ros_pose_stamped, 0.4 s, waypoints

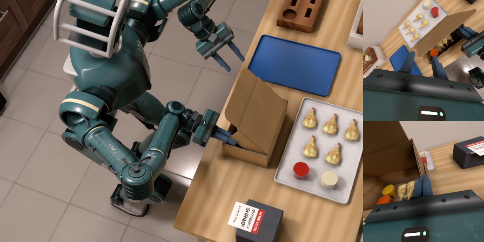R 497 -108 100, 96 -4 -26, -5 -100 -2, 2. L 446 66 266, 65 -10 -75, -65 -58 -49, 43. Base. Camera 781 -859 1563, -27 45 -85, 93 36 -11
right_pose: {position: {x: 0.4969, y: -0.1077, z: 0.0998}, orientation: {x: 0.794, y: -0.027, z: 0.607, w: 0.006}}
right_gripper: {position: 0.0019}
left_pose: {position: {x: 0.4457, y: 0.0662, z: 0.2664}, orientation: {x: -0.825, y: 0.440, z: -0.334, w: 0.117}}
left_gripper: {position: 0.0432}
base: {forward: 0.0000, left: 0.0000, turn_left: 0.000}

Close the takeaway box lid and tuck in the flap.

right_pose: {position: {x: 0.4972, y: -0.1078, z: 0.1001}, orientation: {x: 0.792, y: -0.028, z: 0.610, w: 0.008}}
right_gripper: {position: 0.0004}
left_pose: {position: {x: 0.4765, y: 0.0422, z: 0.2791}, orientation: {x: -0.767, y: 0.564, z: -0.266, w: 0.152}}
left_gripper: {position: 0.0512}
